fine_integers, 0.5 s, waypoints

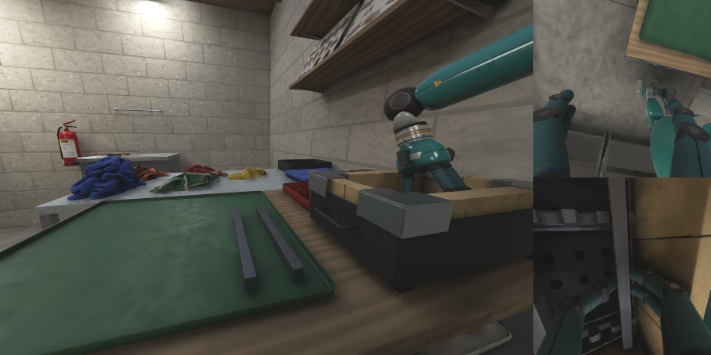R 336 -474 70, -39 5 -92, -90 21 39, 15, tips 0 -15 145, 12 17 148, -12 17 147. L 301 364 303, 0 0 -100, 0 -100 0, 126, tips 0 75 145, 12 -74 147, -12 -74 147. Base. Head -26 12. Camera 188 -41 209, 88 -43 -20, -43 -90 0
33579,-47445,6981,17739,-22088,-4140,1522,0,-1501,14513,1152,1714,14757,-1152,1747,14703,30066,36406,30335,31403,28,-51,12610,0,7515,14544,1151,-7407,14654,-1152,-7407,14654,0,0,0,-4491,2015

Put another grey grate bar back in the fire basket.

34721,-47629,10301,17749,-22102,-4119,2595,0,-2160,14541,1151,2189,14639,-1152,2220,14583,30077,36416,30333,31401,29,-51,12610,0,7515,14544,1152,-7408,14653,-1152,-7408,14653,-6,1,-2,-4475,2014
